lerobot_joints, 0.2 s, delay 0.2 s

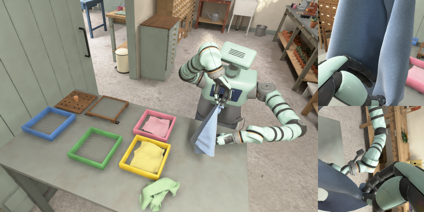R joints 132 35 -42 38 149 -134 -26, 613 -60 397, 45 0 -89, -38 91 -19, 0, tips 12 36 102, 18 46 105, 4 46 103. L joints 95 48 -59 87 129 -52 45, 580 -46 152, -45 -65 -61, -82 57 1, 26, tips 13 -20 104, 18 -59 106, 4 -58 106. Torso joints 113. Base. Camera 1267 -119 858, -74 -22 -63, -32 94 4
{"right_j1.pos": 132.4, "right_j2.pos": 35.4, "right_j3.pos": -41.5, "right_j4.pos": 38.0, "right_j5.pos": 148.9, "right_j6.pos": -134.4, "right_j7.pos": -26.4, "right_grip.pos": 0, "right_thumb_x.pos": 12.3, "right_thumb_y.pos": 36.0, "right_thumb_z.pos": 102.2, "right_index_x.pos": 18.4, "right_index_y.pos": 45.7, "right_index_z.pos": 104.8, "right_middle_x.pos": 3.9, "right_middle_y.pos": 45.9, "right_middle_z.pos": 103.4, "left_j1.pos": 94.7, "left_j2.pos": 48.5, "left_j3.pos": -59.0, "left_j4.pos": 86.9, "left_j5.pos": 129.3, "left_j6.pos": -52.4, "left_j7.pos": 45.3, "left_grip.pos": 32, "left_thumb_x.pos": 12.6, "left_thumb_y.pos": -20.2, "left_thumb_z.pos": 104.3, "left_index_x.pos": 17.8, "left_index_y.pos": -58.6, "left_index_z.pos": 105.7, "left_middle_x.pos": 3.6, "left_middle_y.pos": -58.4, "left_middle_z.pos": 105.7, "t1.pos": 113.0, "forward.pos": 0.0, "left.pos": 0.0, "turn_left.pos": 0.0}

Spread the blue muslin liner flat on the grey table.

{"right_j1.pos": 132.5, "right_j2.pos": 35.3, "right_j3.pos": -41.5, "right_j4.pos": 37.9, "right_j5.pos": 149.0, "right_j6.pos": -134.5, "right_j7.pos": -26.3, "right_grip.pos": 0, "right_thumb_x.pos": 14.1, "right_thumb_y.pos": 43.0, "right_thumb_z.pos": 99.4, "right_index_x.pos": 17.4, "right_index_y.pos": 38.4, "right_index_z.pos": 101.9, "right_middle_x.pos": 3.9, "right_middle_y.pos": 46.2, "right_middle_z.pos": 103.1, "left_j1.pos": 95.3, "left_j2.pos": 47.8, "left_j3.pos": -60.6, "left_j4.pos": 88.8, "left_j5.pos": 126.6, "left_j6.pos": -49.7, "left_j7.pos": 47.3, "left_grip.pos": 32, "left_thumb_x.pos": 12.9, "left_thumb_y.pos": -20.4, "left_thumb_z.pos": 104.8, "left_index_x.pos": 17.8, "left_index_y.pos": -58.5, "left_index_z.pos": 105.7, "left_middle_x.pos": 3.7, "left_middle_y.pos": -58.7, "left_middle_z.pos": 105.9, "t1.pos": 112.7, "forward.pos": -0.2, "left.pos": -0.2, "turn_left.pos": 0.0}
